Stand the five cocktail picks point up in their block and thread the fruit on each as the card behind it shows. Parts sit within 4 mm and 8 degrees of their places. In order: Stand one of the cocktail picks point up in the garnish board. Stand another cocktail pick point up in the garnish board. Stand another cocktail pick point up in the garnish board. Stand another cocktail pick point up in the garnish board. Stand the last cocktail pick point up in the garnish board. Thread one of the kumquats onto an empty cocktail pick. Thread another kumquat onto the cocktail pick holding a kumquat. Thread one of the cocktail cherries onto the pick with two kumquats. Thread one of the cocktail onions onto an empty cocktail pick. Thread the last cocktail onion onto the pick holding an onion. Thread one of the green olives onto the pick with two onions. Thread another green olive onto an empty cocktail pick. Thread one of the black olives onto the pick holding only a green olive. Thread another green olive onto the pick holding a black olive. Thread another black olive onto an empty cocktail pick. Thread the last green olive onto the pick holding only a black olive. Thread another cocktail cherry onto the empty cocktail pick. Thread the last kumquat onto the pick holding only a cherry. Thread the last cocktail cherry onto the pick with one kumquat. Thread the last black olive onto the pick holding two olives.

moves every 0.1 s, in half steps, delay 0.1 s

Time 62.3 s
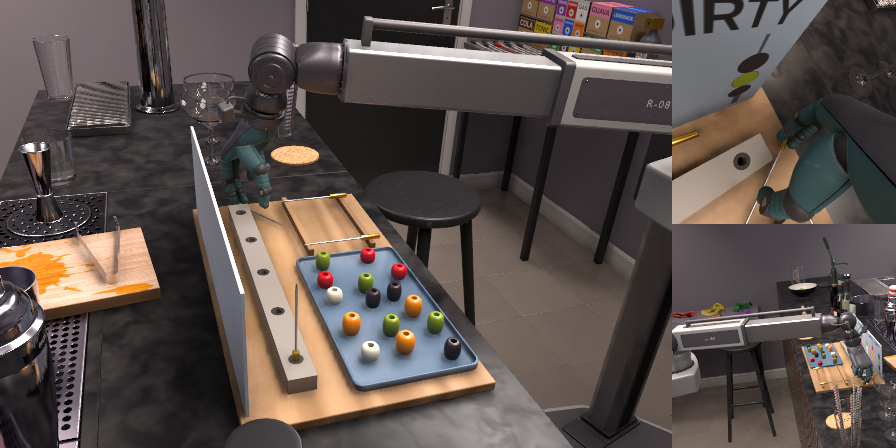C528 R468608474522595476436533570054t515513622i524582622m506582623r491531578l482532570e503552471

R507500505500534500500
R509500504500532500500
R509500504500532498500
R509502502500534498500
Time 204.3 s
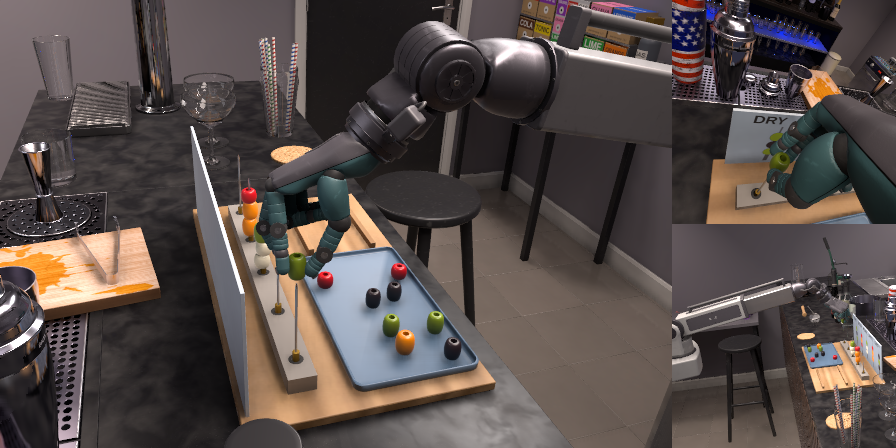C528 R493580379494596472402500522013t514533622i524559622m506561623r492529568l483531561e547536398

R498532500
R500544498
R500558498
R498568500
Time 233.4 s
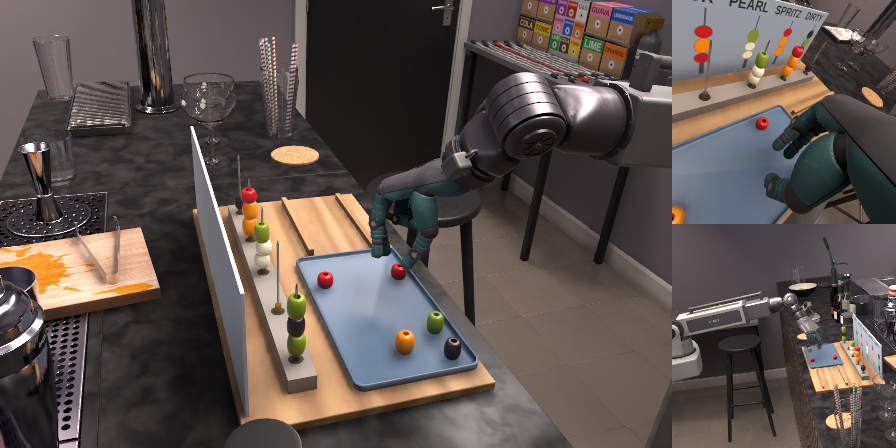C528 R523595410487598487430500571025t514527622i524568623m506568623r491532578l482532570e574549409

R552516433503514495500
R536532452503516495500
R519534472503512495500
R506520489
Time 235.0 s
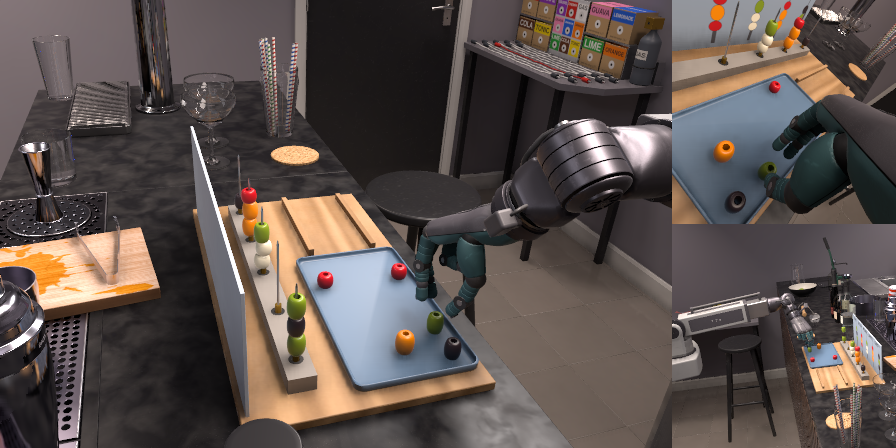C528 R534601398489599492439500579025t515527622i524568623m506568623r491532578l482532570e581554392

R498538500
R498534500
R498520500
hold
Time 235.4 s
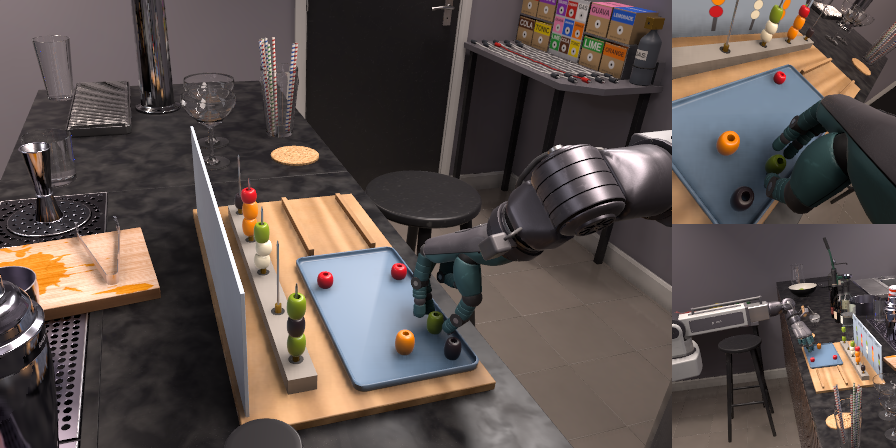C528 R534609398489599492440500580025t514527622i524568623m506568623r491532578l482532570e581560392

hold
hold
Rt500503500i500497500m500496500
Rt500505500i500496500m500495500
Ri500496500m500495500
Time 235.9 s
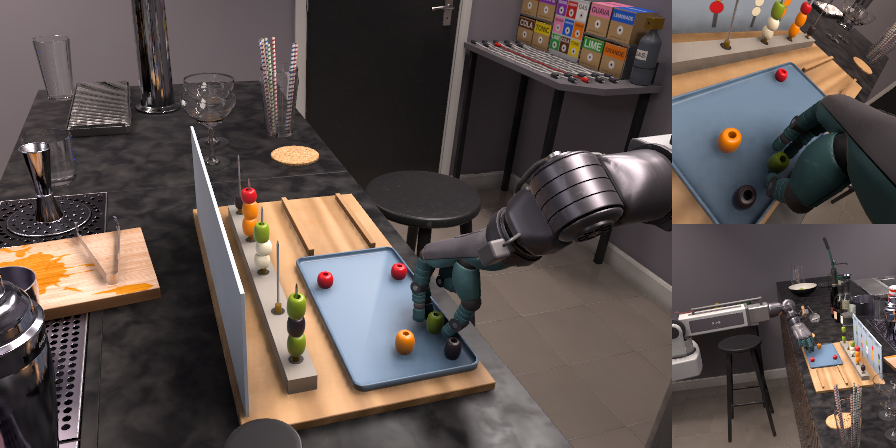C528 R534609398489599492440500580024t515528622i524567623m506567623r491532578l482532570e581560392

Rt500504500i500495500m500495500
Rt500504500i500496499m500495500
Rt500499500i500496499m500494500
Rt501502499i499500500m500499499
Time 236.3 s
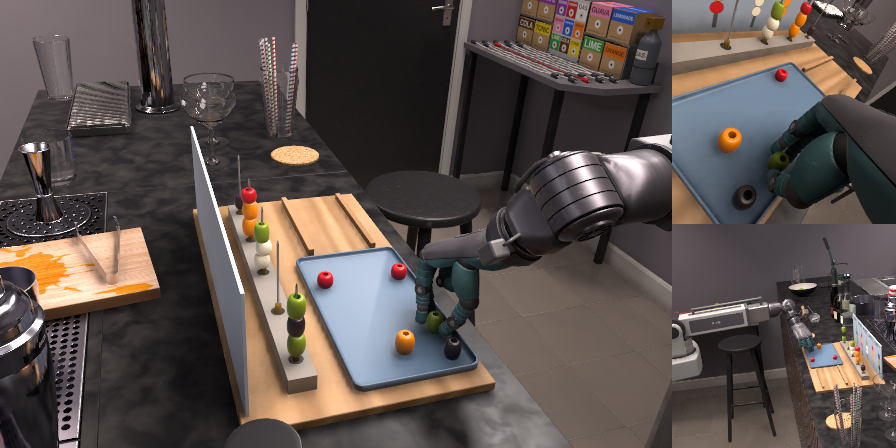C528 R534609398489599492440500580014t515532622i524562623m506560623r491532578l482532570e581559392

Rt501507497i499499500m500498498r500499498l501500499
Rt501509497r500499496l501499496
Rt500506498
R495486505t500504499i500497499r500499496l501499496
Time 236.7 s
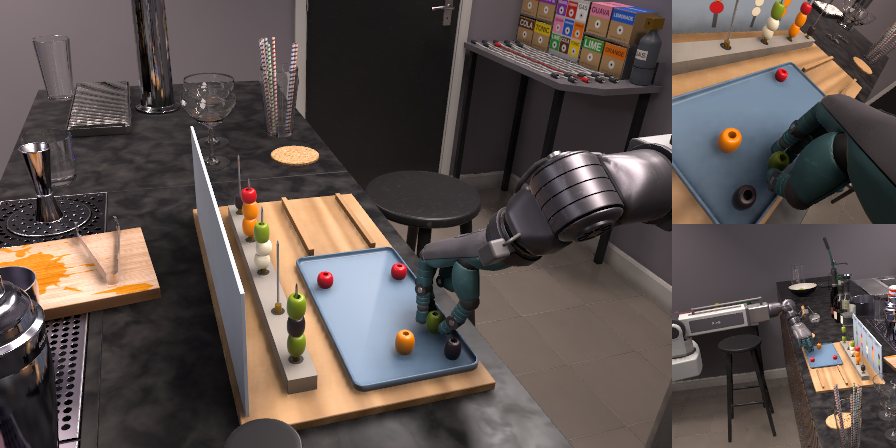C528 R534609398489599492440500580013t515533621i523563623m507560623r491531577l482532568e581559392

R488460512r500499496l501500497
R473446528r500499496l501500497
R451452550r500499496
R436464569
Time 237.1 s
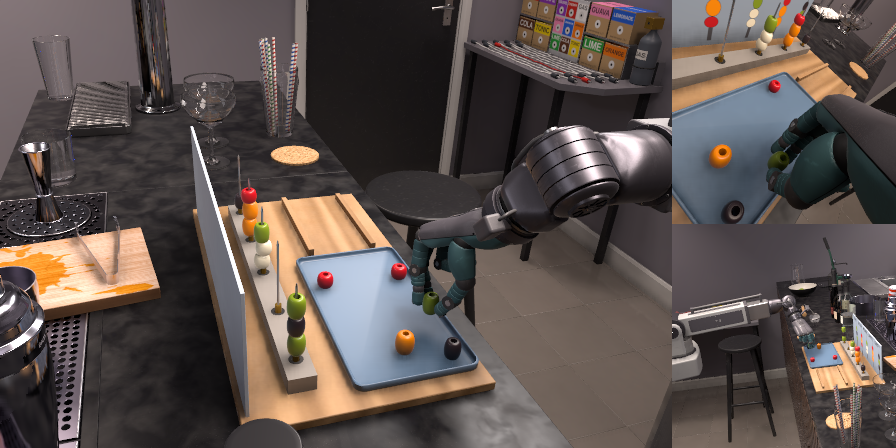C528 R530600402489599492440500580013t515533621i524562622m507560623r491530572l483531563e576552397

R429470577r500500496
R429474577t500505499l501500500
R429474577t500506499m500497499r500500496l501500499
R429472577i500497500r500500496l501500499
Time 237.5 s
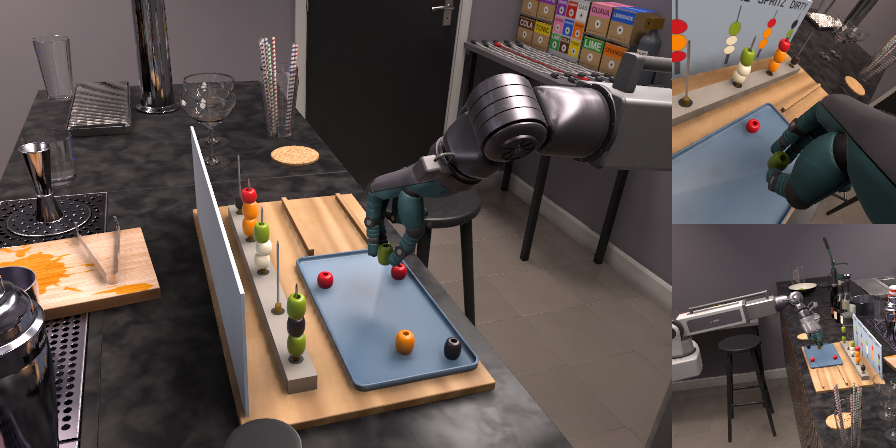C528 R517595416490599491440501580013t515533621i524562622m507560623r491530570l483531562e566548407

R429472577t500506498l501500499
R431474576t500506498m499496499r500500496l501500499
R431474576t500507498i499496499m499495499
R429474577
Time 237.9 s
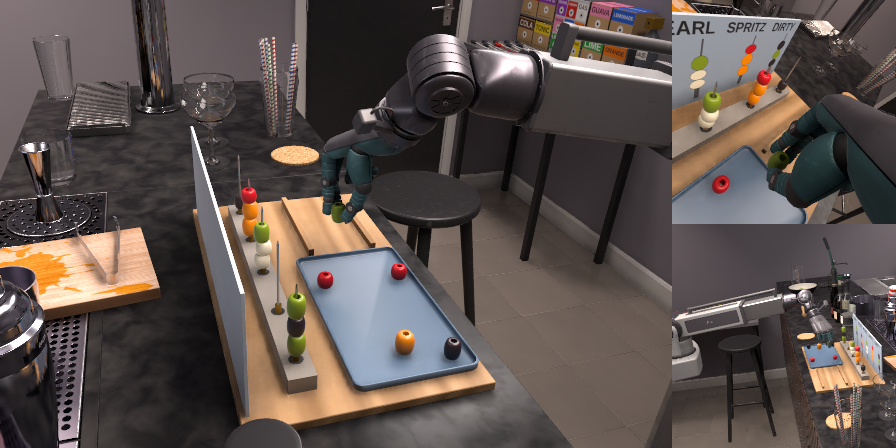C528 R500588435490599491440501580012t515534622i524562623m506560623r492529567l483531559e548541424

R429474577
R431474576
R431472576
R430474572
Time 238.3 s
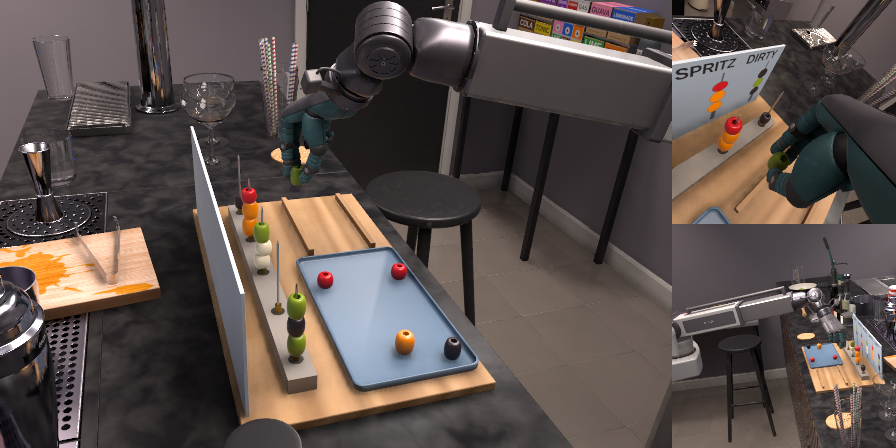C528 R486583451490599491439501580012t514534622i524561622m506560623r492529566l483531559e533536438

R427476567
R428484550
R433494523
R449502502
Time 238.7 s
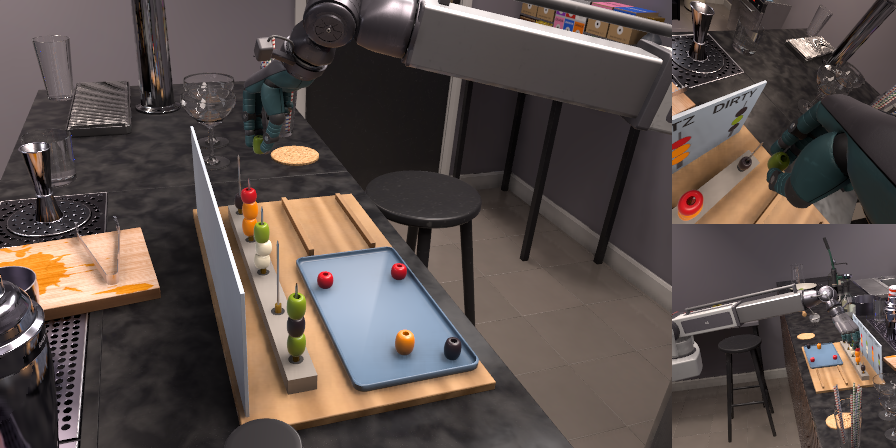C528 R472579464490599491440501580012t514534622i524561622m506560623r492529566l483531559e522533447

R475502495
hold
hold
hold
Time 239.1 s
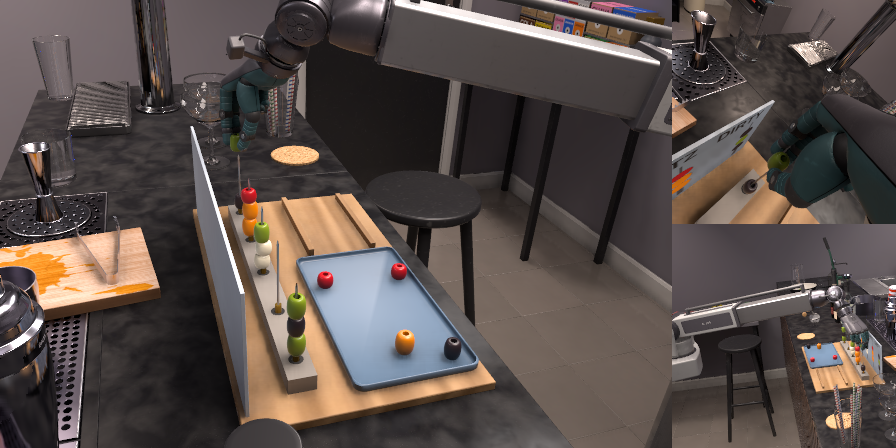C528 R466579464489599491440500580012t514534622i524561622m506560623r492529566l483531559e515533447

hold
hold
R502500498
hold
hold
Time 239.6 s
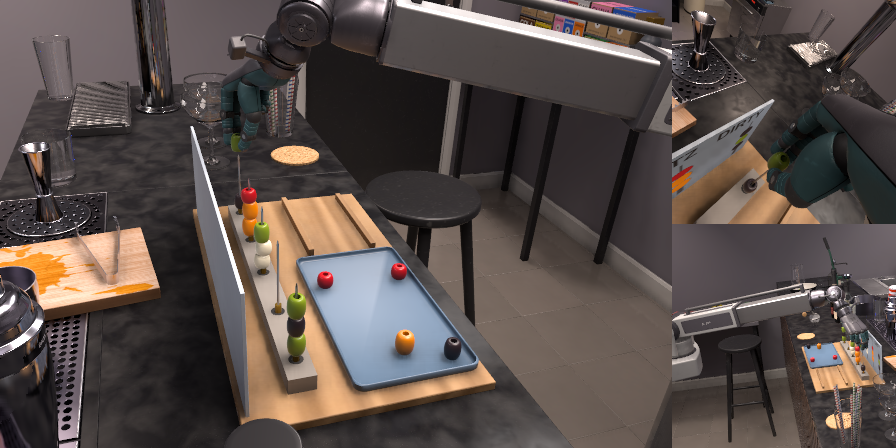C528 R466579464489599492440500580012t514534622i524561622m506560623r492529566l483531559e516533447

hold
R502510498
R502520498
R500528498
R500534498
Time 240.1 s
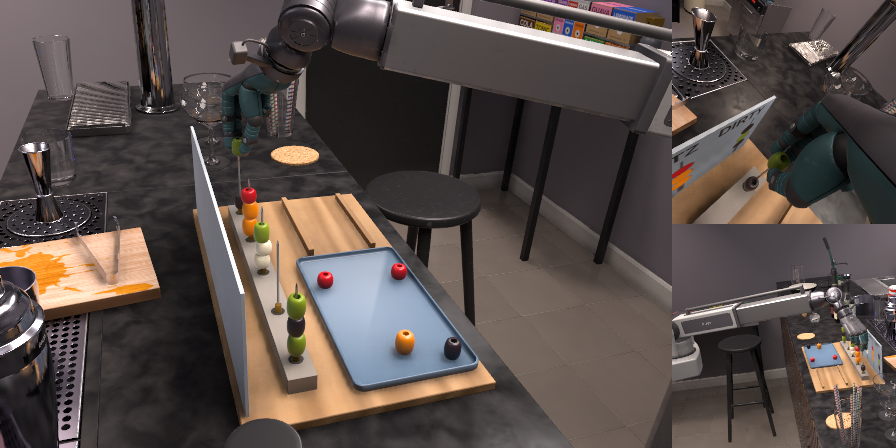C528 R466581464489599492440500580012t514534622i524561622m506560623r492529566l483531559e516535447

R500546498
R500554498
R500554498
R500544498
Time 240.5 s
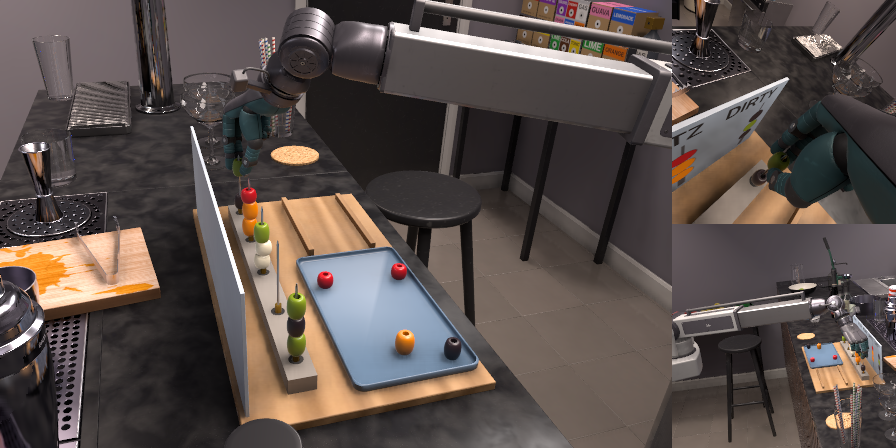C528 R466591464489599492440500580012t514534622i524561622m506560623r492529566l483531559e516543447

R500526498
hold
hold
hold
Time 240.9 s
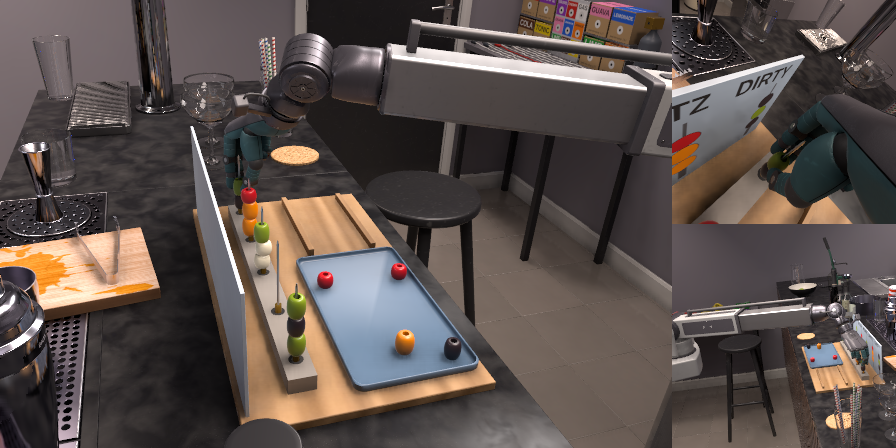C528 R466597464489599492440500580012t514534622i524561622m506560623r492529566l483531559e516549447

hold
Rt500505499i500497500m500497499
Rt500502500i500499500m500499500r500500499
Rt500499500i500501500m500501500r500500501l500500501
Rr499500500l499500500
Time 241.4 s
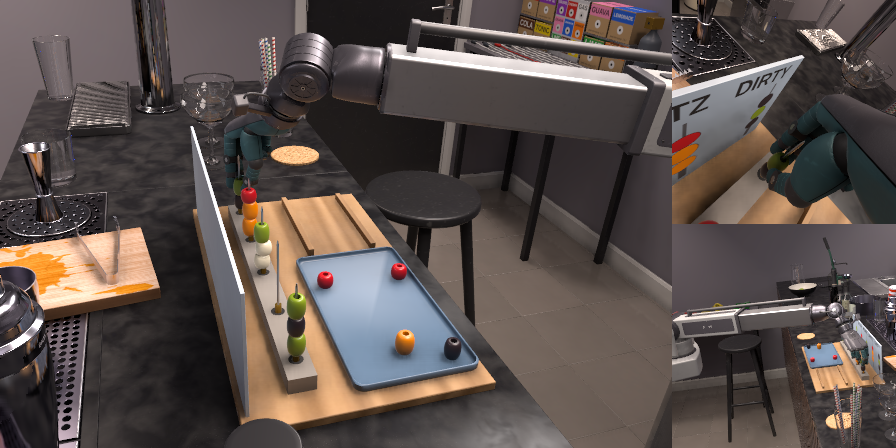C528 R466597464489599492440500580013t514533622i524562623m506560624r492529567l483531559e516548447

Ri500501500m500501500r500500499l500500499
Rt500499500i500502500m500501500r500500499l501500500
Rt500497500i500504500m500503500l501500500
Rt500495500i500507500m500507500r500500503l500500502
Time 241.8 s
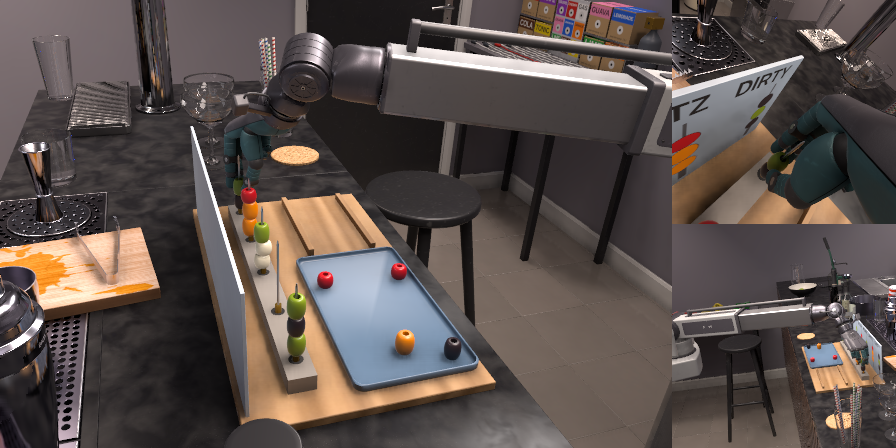C528 R466597464489599492440500580016t514531622i524563623m506562624r492529567l483531558e516548447

Rt501496500i500505500r500500505l500500508
Ri500502500r500500506l500501506
Ri500499500r500500505l500500503
Rr499501503l500500505
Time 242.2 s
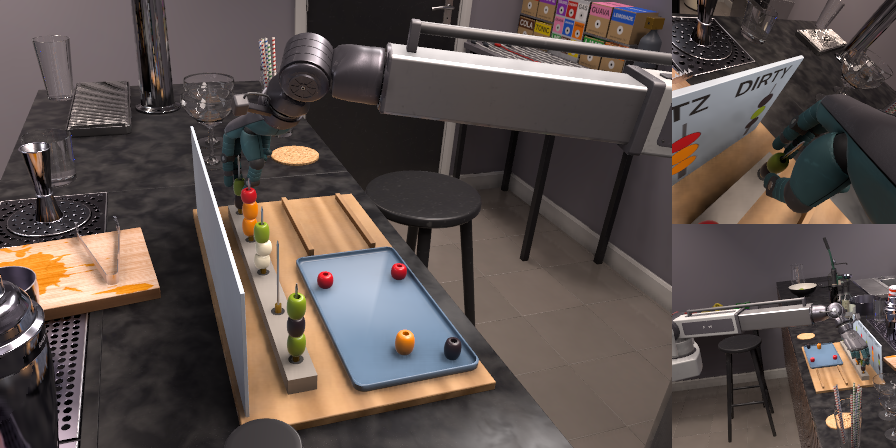C528 R466597464489599492440500580026t515527622i524569623m506568624r492529572l482531564e516548447

Rr499501503l500500505
Rm500499499r500501503l500501502
Rr500501502l500501502
Rr500501502l500501502
Rl500501503
R502496500
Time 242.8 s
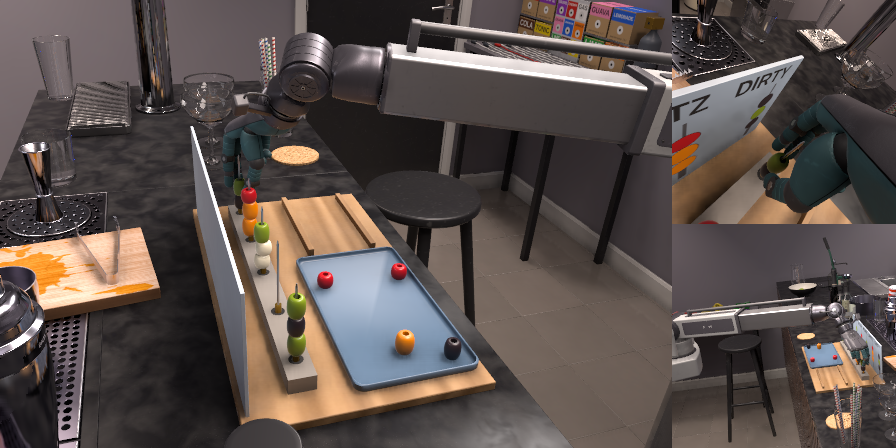C528 R466597464489599492440500580025t515527622i524567623m506567623r491531577l482532569e516548447

R509478506
R520460510
R541466500498502500500
R558484483498504502500
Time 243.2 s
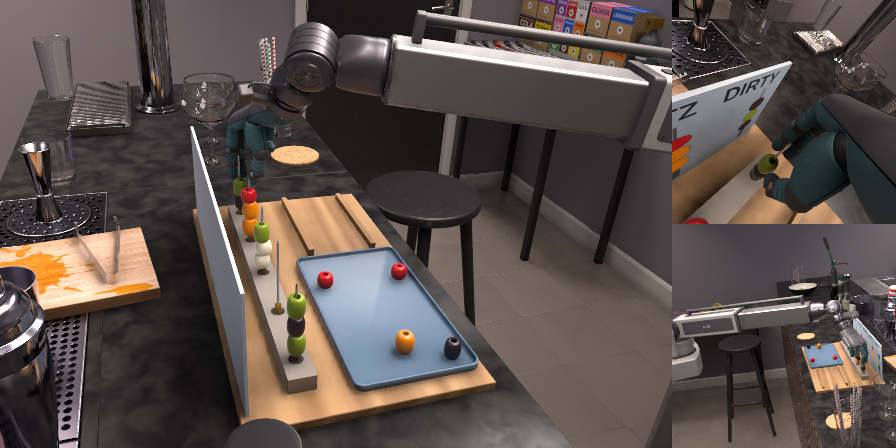C528 R469591465489599491440500580025t515527622i524567623m506567623r491531579l482532570e521543448

R562498449497506505500
R556508420497508507500
R554512408497508505500
R553514404495508505500
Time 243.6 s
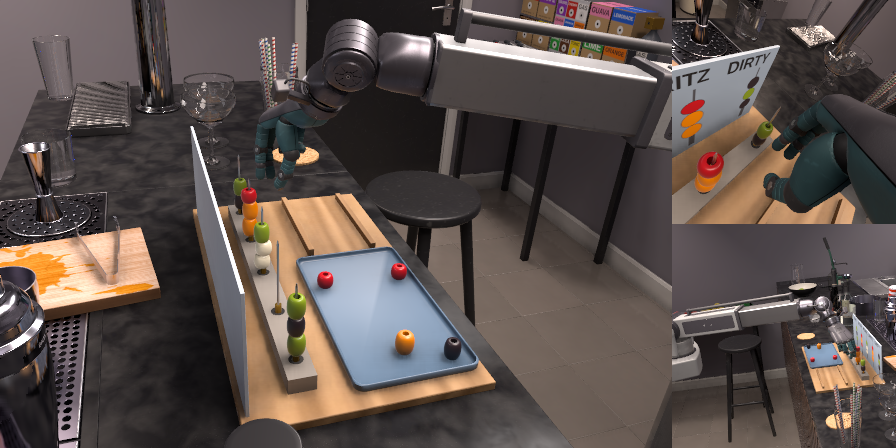C528 R482591453484598490444499583025t515527622i524567623m506567623r491531579l482532570e535545435

R553514404495508505500
R553514404495508507500
R552514409495508507500
R550520413495508505500
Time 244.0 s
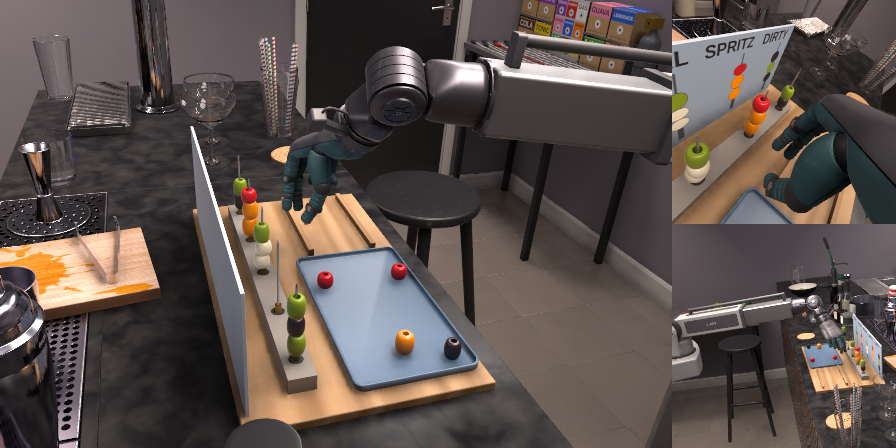C528 R492594435479597488448499586025t515527622i524567623m506567623r491531579l482532570e544548422

R538532432495508505500
R524542455497508505500
R510530480
hold
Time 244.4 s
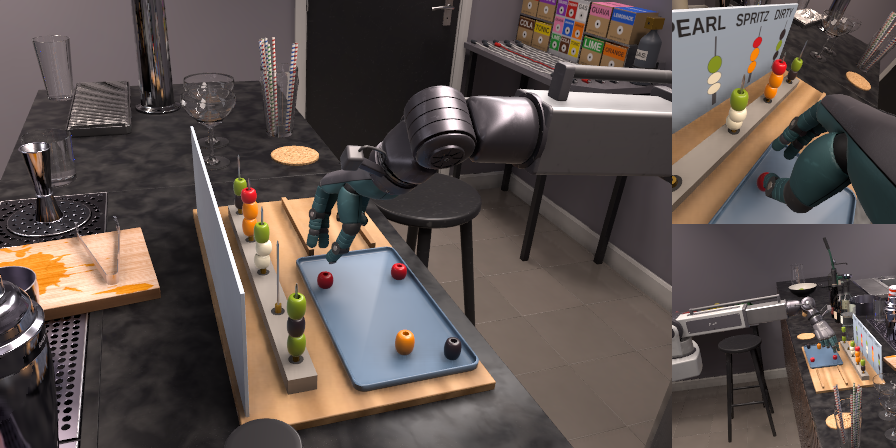C528 R501601420474596487454499589025t515527622i524567623m506567623r491531579l482532570e554555409

hold
hold
R498500498
hold
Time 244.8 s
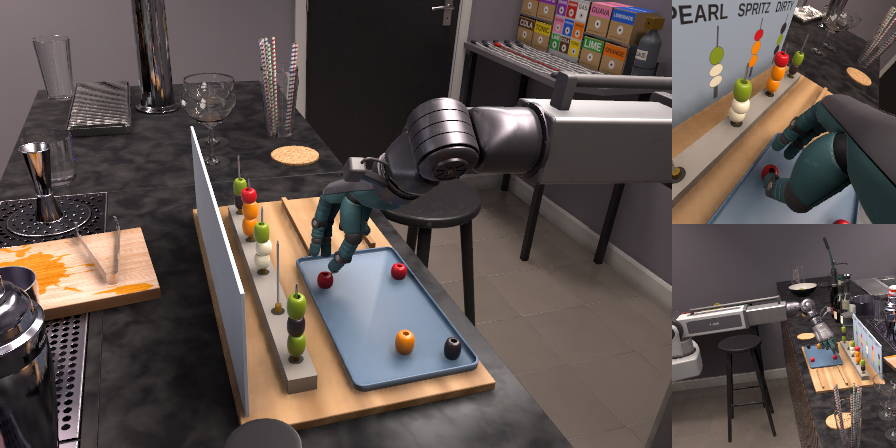C528 R501601420474596487454500589025t515527622i524567623m506567623r491531579l482532570e554555409

hold
R498500500
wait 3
R498516500498500500500
R498532500
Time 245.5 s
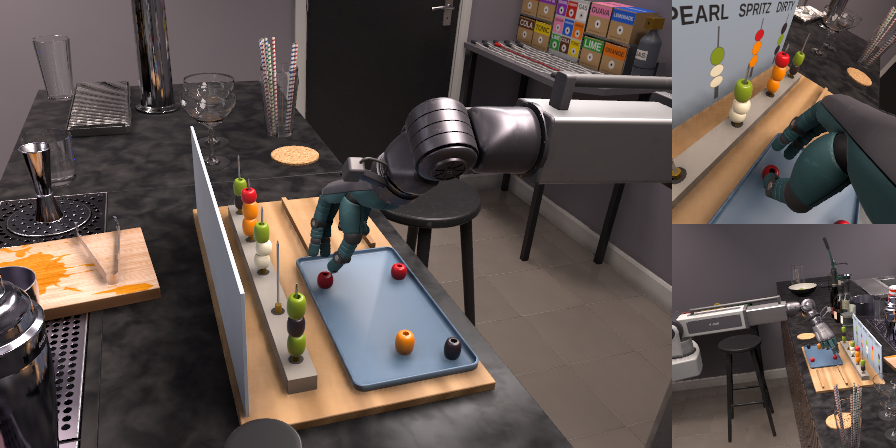C528 R500601420474596487454500589025t515527622i524567623m506567623r491531579l482532570e553555409

R498538500
R500534500
R500520500
hold
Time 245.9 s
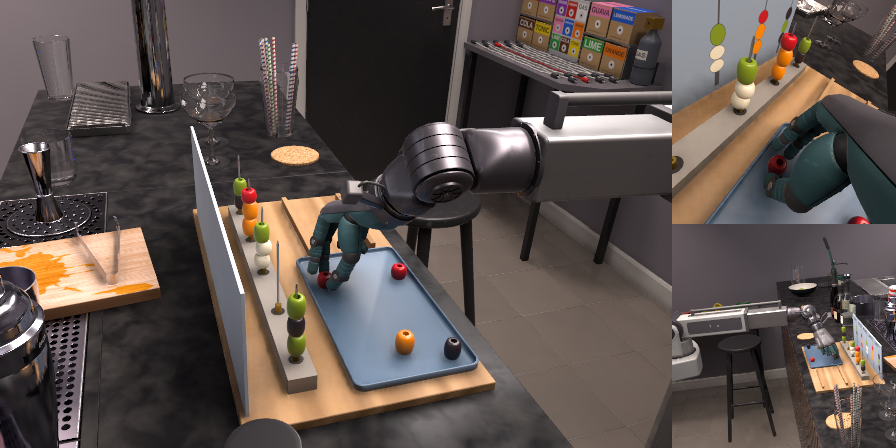C528 R500609420474596486454500589025t515527622i524567623m506567623r491531579l482532570e553561410

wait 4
R500500502
hold
hold
hold
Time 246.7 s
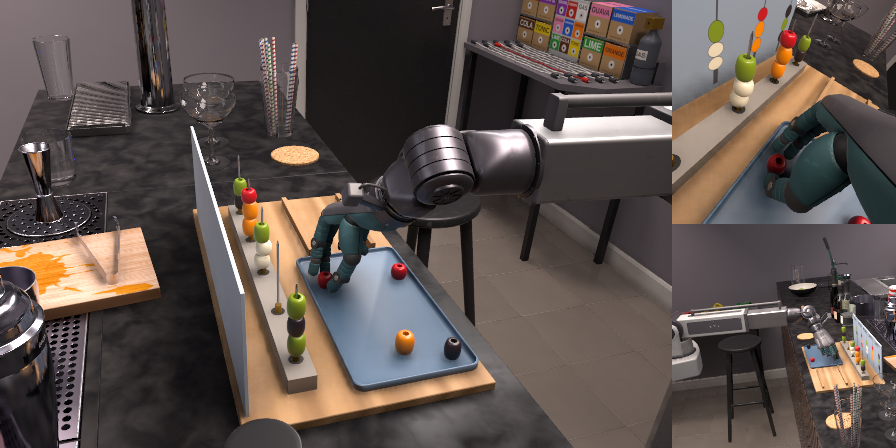C528 R500609420474596486454500589025t515527622i524567623m506567623r491531579l482532570e554561410

Rt500504500i500495500m500497501
Rt500505500i500494499m500496500
Rt500505500i500494499m500495500
Rt500505500i500495499m500494500
Rt500500499i500502501
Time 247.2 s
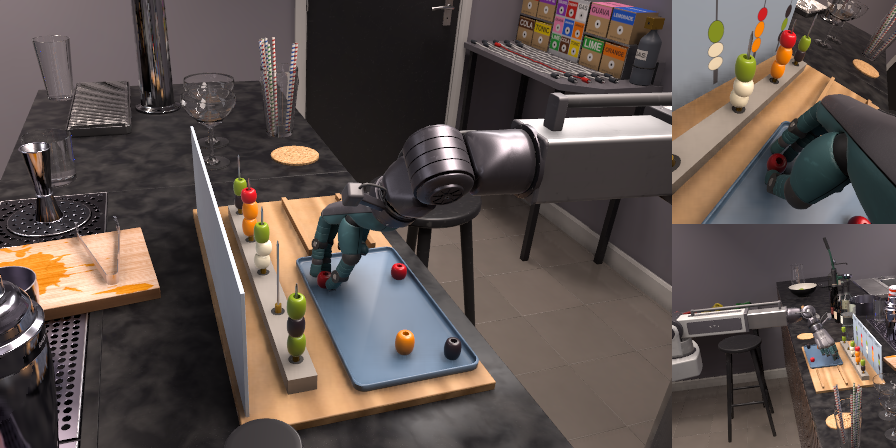C528 R500609420474596486454500589016t515531622i524562623m506562623r491531579l482532570e554561410

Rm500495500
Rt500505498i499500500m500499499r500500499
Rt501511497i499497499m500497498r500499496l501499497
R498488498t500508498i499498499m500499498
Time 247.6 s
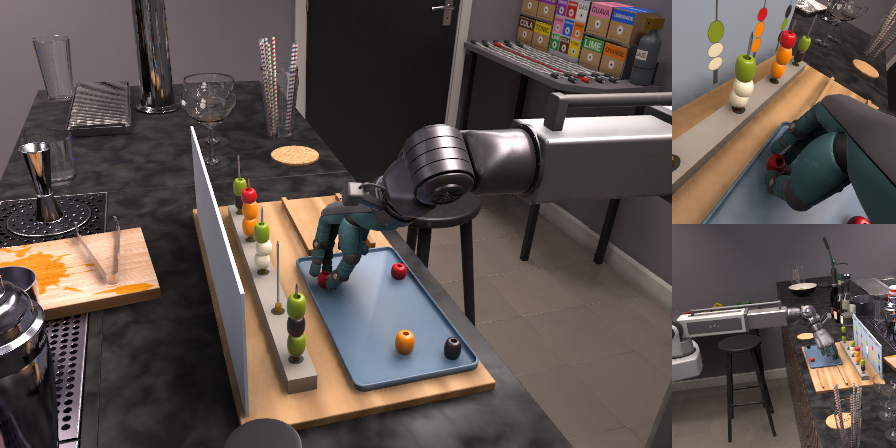C528 R501609420474596486454500589015t515531622i524563623m506560623r491531578l482532570e554561410

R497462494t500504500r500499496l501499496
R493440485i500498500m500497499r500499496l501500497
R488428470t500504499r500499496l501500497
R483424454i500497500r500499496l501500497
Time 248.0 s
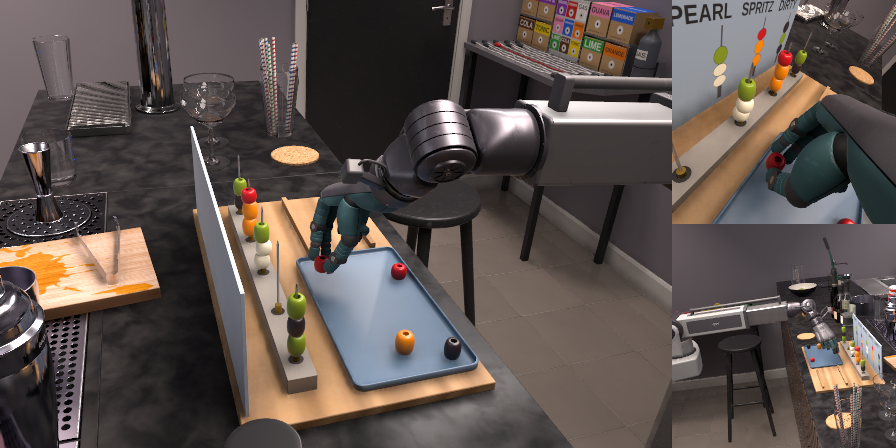C528 R500600418474596486454500589014t515533622i524563623m506560622r492530574l483531565e553555409

R479424443t500505498m500497499r500499496
R473428442
R469434443
R462450450t500506499i499497500m500496499r500500497l501500500
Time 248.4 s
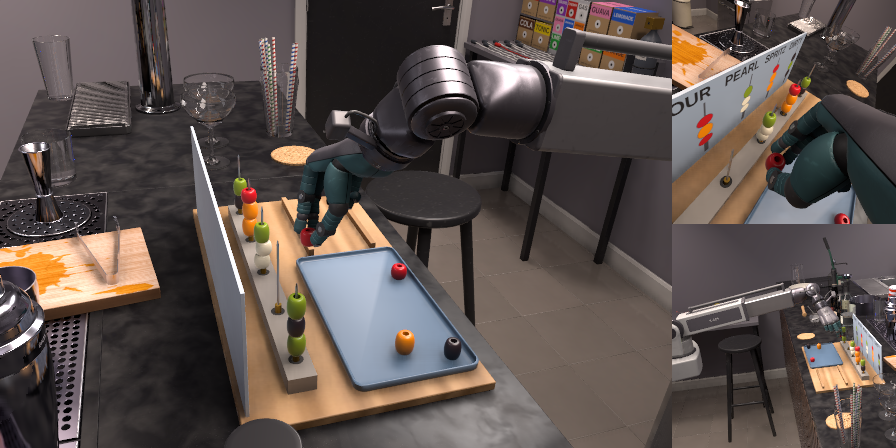C528 R495584407474596486454500589013t515533622i524563623m506560623r492529571l483531563e548541399

R454476462i499496499l501500499
R459494477t500507498r500500497
R478500490t500508497i500496499m500496498r500500497l501500498
Rt500506499i500497500m500497499l501500499
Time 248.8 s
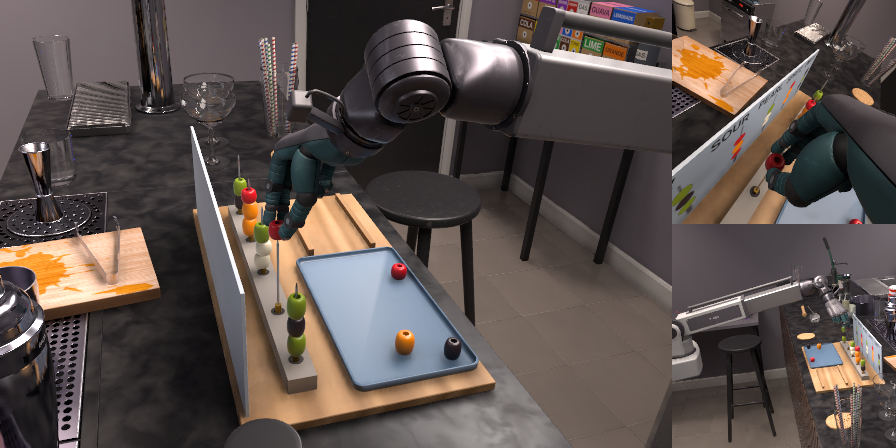C528 R486579400474596486454500589012t515534622i523562623m506560623r492529569l483531561e539535391

Rt500505499l501500501
Rl500500502
Rr499500500
R498502502
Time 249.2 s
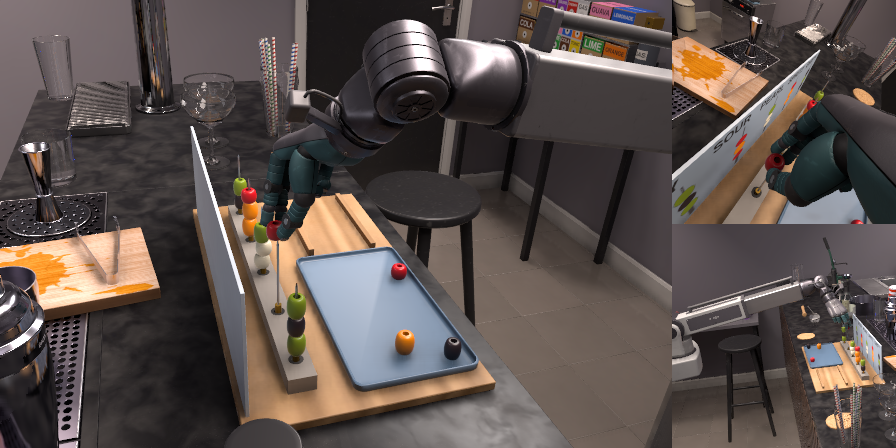C528 R487579400474596486454500589013t515533622i524562623m506560623r492529568l483531560e539535391

R500512502
R503526504
R502540502
R500552502
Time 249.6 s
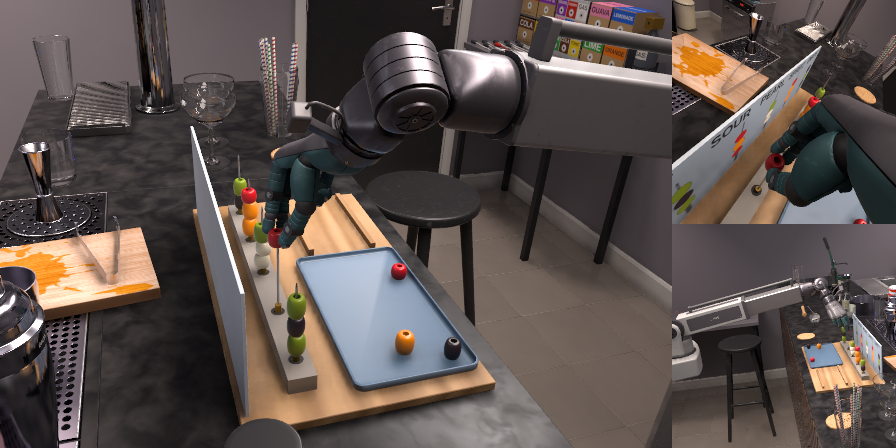C528 R487583400474596486454500589013t515533623i524562623m506560623r492529569l482531561e539538392

R498562500
R498570500
R498566498t501506498
R500556500
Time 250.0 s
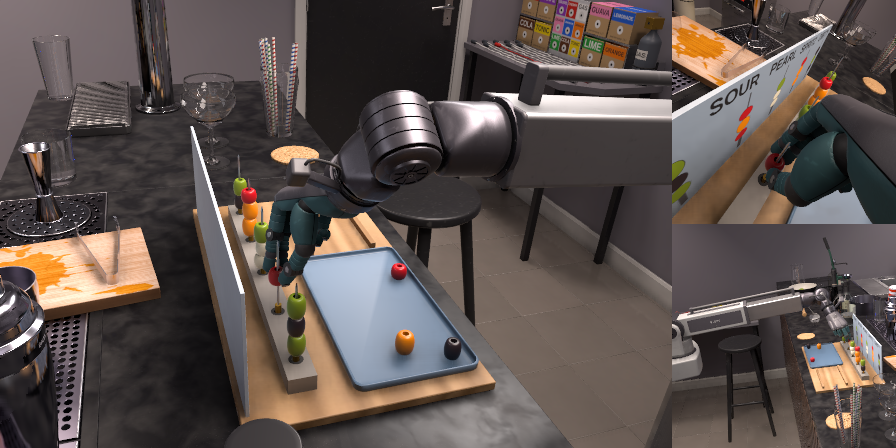C528 R487596400474596486454500589013t515533623i524562623m506560623r492529569l482531561e539549392

R500532500
hold
hold
Rt501504499i500498500
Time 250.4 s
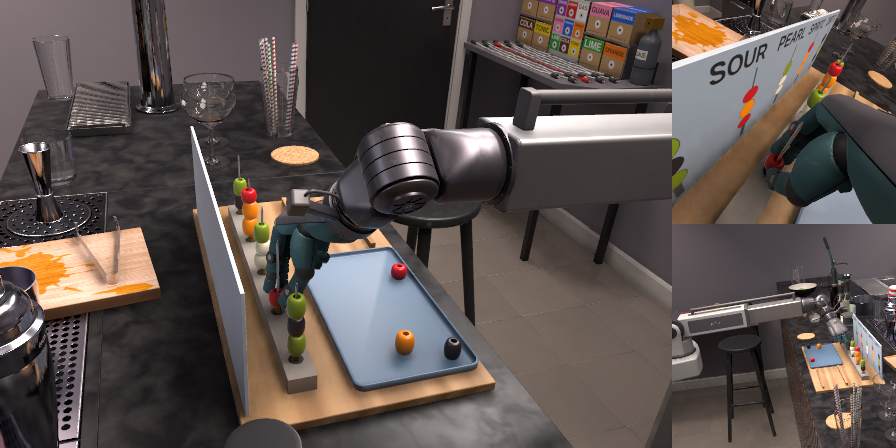C528 R487602400474596486454500589013t515533622i524562623m506560623r492529569l482531561e540555392

Rt500502500i500499500m500499500r500501500
Rt500499500i500501500m500501500r500500501l500500501
Rr500500499l500500499
Rt500499499i500501500m500501499r500500499l500500499
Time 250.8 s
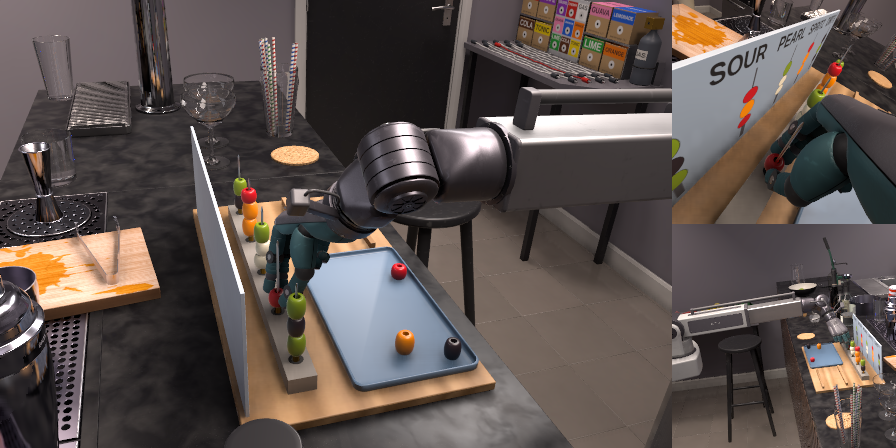C528 R487602400474596486454500589015t515532623i524563623m506560623r492529570l482531562e540555392

Ri500501500m500501500r500500499
Rt500497500i500503500m500503500
Rt500494500i500506500m500508500r500500503l500500502
Rt500495500i500505500l500501504
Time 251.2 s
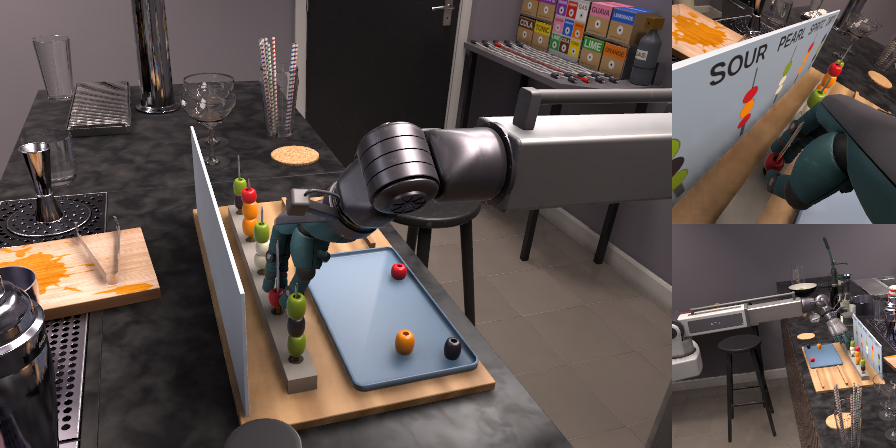C528 R487602400474596486454500589019t515530622i524565623m506563623r492529569l482531561e540555392

Rt500497500r500502505l500501508
Rr500502506l500502507
Rl500501505
Rl500501503
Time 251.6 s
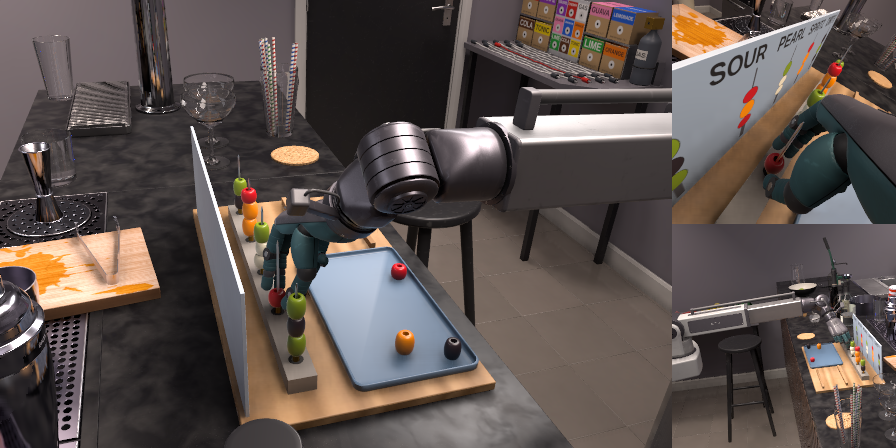C528 R487602400474596486454500589028t515526622i524569623m506569623r492531575l482532568e540555392

Rr499500502
hold
Rl501500501
hold
R500498500
R507480505l500500501
R516464509
R535466512500500498500
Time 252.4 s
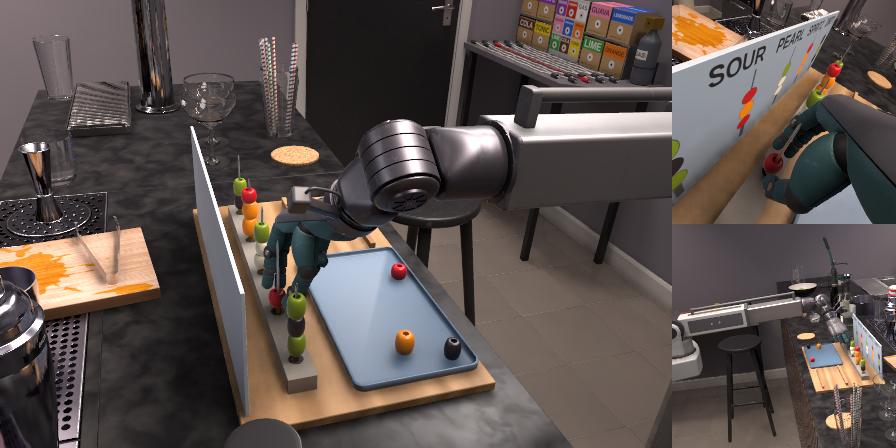C528 R488600401474596486454500589028t515526622i524569623m506569623r491531579l482532570e540554392

R553478508502500498500
R566488491503500495500
R574496473504500491500
R578502461506500489500
